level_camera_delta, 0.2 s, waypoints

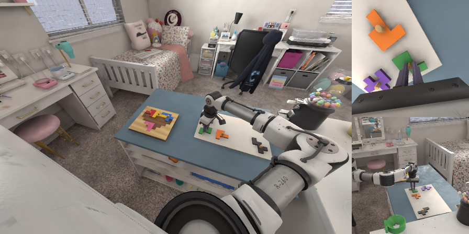R 185 561 463, 1 100 0, -68 1 -74, 11. Base. Camera 593, 0 71 71, 100 0 0

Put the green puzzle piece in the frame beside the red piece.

R499482500500500500489 B500500500
